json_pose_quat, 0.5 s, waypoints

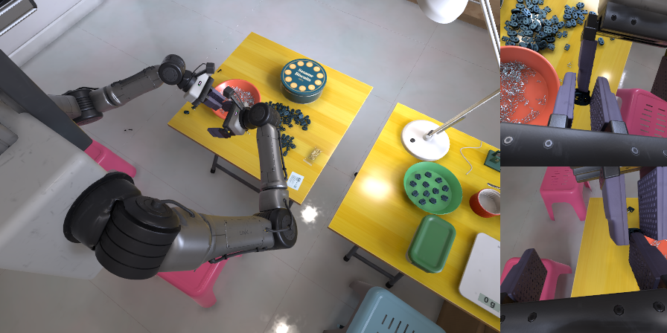R 450 -41 721, -22 85 -47, 97 25 0, 94. L 494 -4 735, 20 -76 -61, -97 -25 1, 20. Base. Camera 62 -438 1525, 34 25 -91, 55 -83 -2
{"right": {"position": [0.450, -0.041, 0.721], "rotation": [0.408, -0.524, -0.678, -0.314], "gripper": 0.094}, "left": {"position": [0.494, -0.004, 0.735], "rotation": [0.270, 0.713, -0.547, 0.346], "gripper": 0.020}, "base": [0.000, 0.000, 0.000]}

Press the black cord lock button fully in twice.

{"right": {"position": [0.447, -0.030, 0.716]}, "left": {"rotation": [0.271, 0.714, -0.547, 0.343], "gripper": 0.000}}
